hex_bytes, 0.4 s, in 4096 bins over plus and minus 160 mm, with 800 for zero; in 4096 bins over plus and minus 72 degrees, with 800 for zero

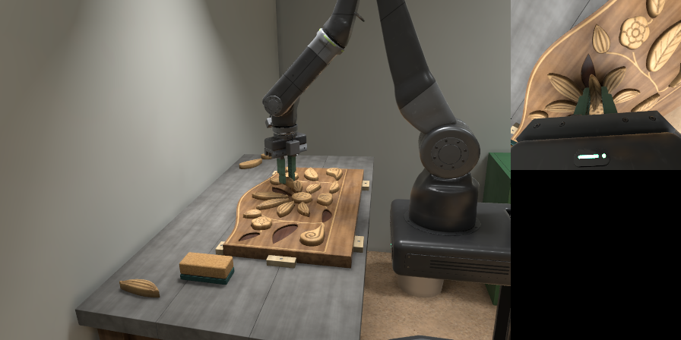R 63 387 1066, 0 100 1, 86 0 50, 20. Base. Camera 1259, -2 32 95, 100 7 0

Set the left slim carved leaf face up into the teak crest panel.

2687ED80C804801AD9E4B800800800
